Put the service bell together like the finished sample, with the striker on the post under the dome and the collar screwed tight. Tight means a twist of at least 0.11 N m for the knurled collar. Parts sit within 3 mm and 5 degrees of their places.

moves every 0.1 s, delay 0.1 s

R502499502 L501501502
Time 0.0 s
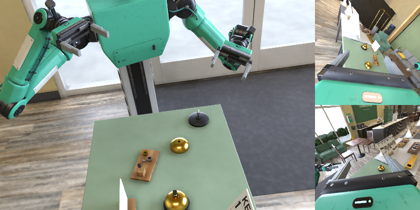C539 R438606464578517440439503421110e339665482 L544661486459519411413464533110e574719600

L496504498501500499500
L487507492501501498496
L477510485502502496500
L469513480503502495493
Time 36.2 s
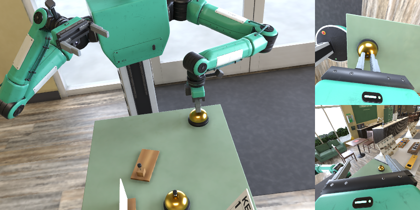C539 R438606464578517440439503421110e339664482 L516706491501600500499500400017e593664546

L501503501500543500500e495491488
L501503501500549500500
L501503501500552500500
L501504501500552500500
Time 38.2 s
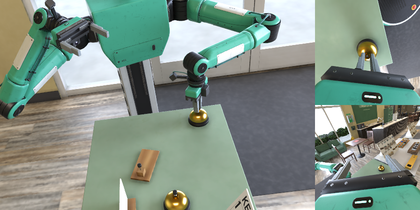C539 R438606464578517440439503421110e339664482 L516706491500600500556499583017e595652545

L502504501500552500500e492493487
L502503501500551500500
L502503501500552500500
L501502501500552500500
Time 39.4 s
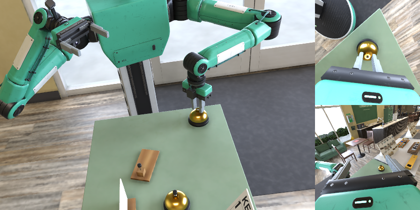C539 R438606464578517440439503421110e339664482 L516706491501600500572500431027e596648545

L501501501500480500500e492496487
L501501501500467500500
L500500501499457500500
L500501501499451500500
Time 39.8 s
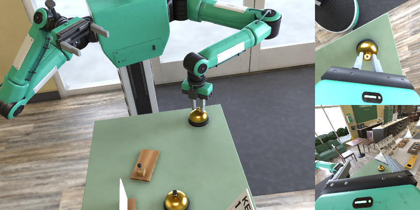C539 R438606464578517440439503421110e339664482 L516706491501600501589499454027e596647545

L501501501500449500500
L501501501500449501500
L501501502500448501500
L501501502500448500500
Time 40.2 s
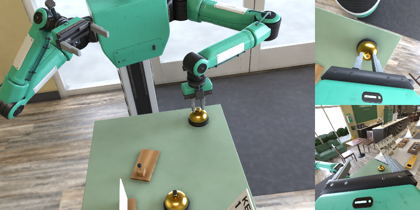C539 R438606464578517440439503421110e339664482 L516706490501600500593499537027e596650545

L501501501500449500500
L500501501500449500500
L501501501500449500500e492501488
L501501501500448500500
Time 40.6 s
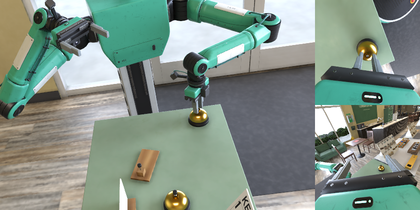C539 R438606464578517440439503421110e339664482 L516706491501600500549499587027e595652545

L501500501499448500500
L501501501499449500500
L501501501500449500500
L501501501500449500500
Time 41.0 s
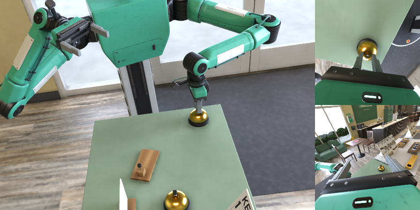C539 R438606464578517440439503421110e339664482 L516706491501600500473500596027e595654545

L501501501500448500500
L500501501499449500500e492502488
L500501502499449500500
L501501502500448500500
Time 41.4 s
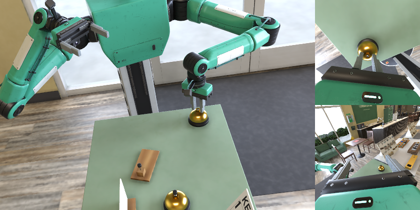C539 R438606464578517440439503421110e339664482 L516706490501600500413501550027e595656545

L501501501500448501500
L501501501500449500500
L501500501500449500500
L500501501500449500500
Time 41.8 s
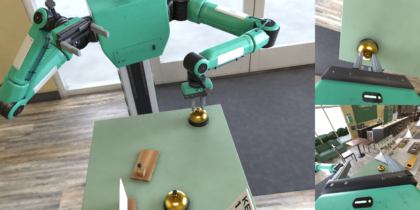C539 R438606464578517440439503421110e339664482 L516706491501600500406501465027e594659546

L501501501500449500500
L501501501500449500500e491504488
L501501501500449500500
L501501501500454500500
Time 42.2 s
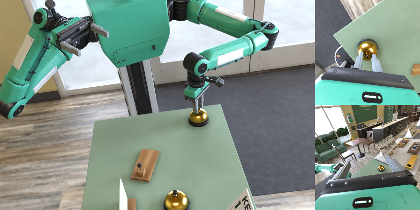C539 R438606464578517440439503421110e339664482 L516706490501600500457501410027e594662546

L500501501500464500500
L500501501500478500500
hold
L501501502500498500500
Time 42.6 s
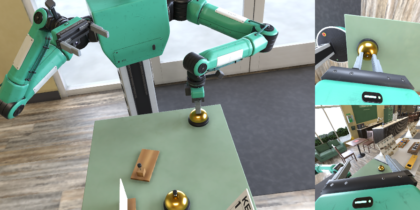C539 R438606464578517440439503421110e339664482 L516706490501600501501500400027e593663546

hold
hold
L501501501499500500481
hold
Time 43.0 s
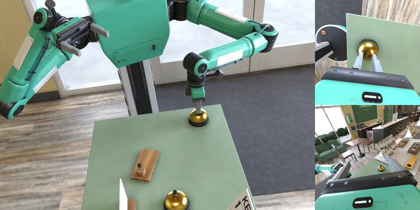C539 R438606464578517440439503421110e339664482 L516706491501600500503500400026e594663546

hold
hold
L501501501500507500500
L501501501500520500500
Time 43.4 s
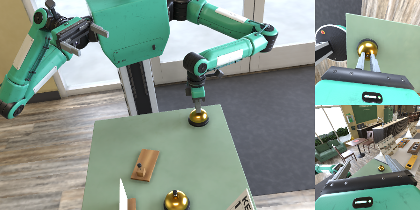C539 R438606464578517440439503421110e339664482 L516706491501600500499500400017e594663546

L501502501500533500500
L501502501500543500500
L501502501500549500500e494491487
L501503501500551500500
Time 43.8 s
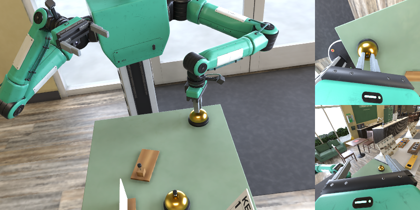C539 R438606464578517440439503421110e339664482 L516706491501600500450500414017e594662546

L501503501500551500500
L501503501500552500500
L501503501500551500500
L501503502500551500500
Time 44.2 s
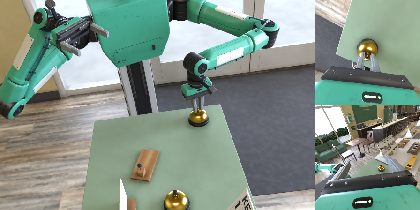C539 R438606464578517440439503421110e339664482 L516706490501600500404501474017e595659546

L501503502500552500500
L501503502500552500500e493492487
L501503501500551500500
L501503501500551500500
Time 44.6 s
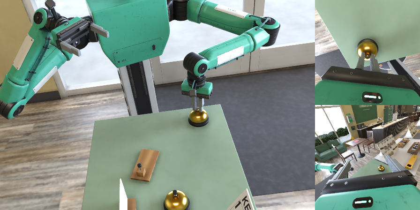C539 R438606464578517440439503421110e339664482 L516706490501600500418500558017e595655546

L501503501500551500500
L501503501500551500500
L501503501500551500500
L501503501500552500500e493493487
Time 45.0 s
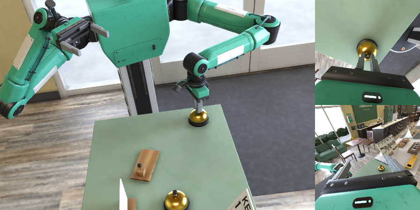C539 R438606464578517440439503421110e339664482 L516706491501600500473500596017e595654545

L501503501500552500500
L501503501500551500500
L501503501500551500500
L501503501500551500500
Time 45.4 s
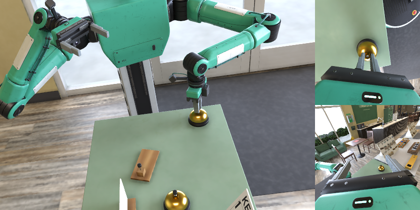C539 R438606464578517440439503421110e339664482 L516706491501600500548499588017e595652545

L501503501500551500500
L501503501500552500500e493494488
L501503501500551500500
L501502501500551500500
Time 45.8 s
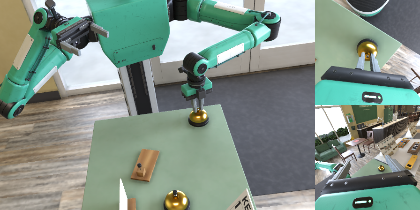C539 R438606464578517440439503421110e339664482 L516706491501600500596499528017e595650545

L501502501500552500500
L501502501500552500500
L501501501500545500500
L501501501500535500500e492494487
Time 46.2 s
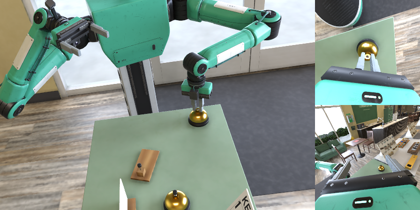C539 R438606464578517440439503421110e338664482 L516706491501600500585499447017e595648545

L501500501500523500515
L501500501500510500510
hold
hold
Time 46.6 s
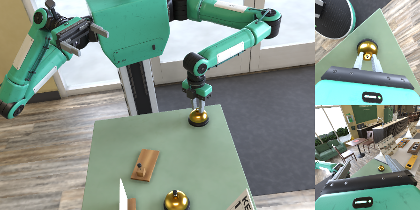C539 R438606464578517440439503421110e338664482 L516706491501600500572499431027e596647545

L500501501500493500500
L500501501500481500500
L501501501499467500500
L501501501499456500500
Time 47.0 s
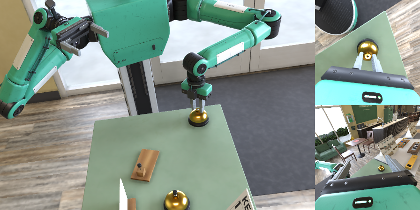C539 R438606464578517440439503421110e338664482 L516706491501600500585499447027e595647544

L501501501500450501500
L501501501500449501500
L501501502500449500500e491501487
L501501502500449500500
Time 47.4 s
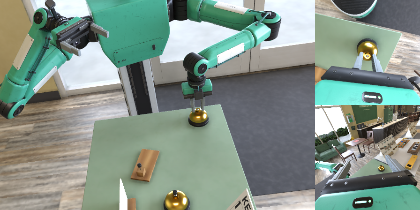C539 R438606464578517440439503421110e339664482 L516706490501600500598499518027e595649545

L501501501500449500500
L501501501500449500500
L501501501500449500500
L501501501499448500500
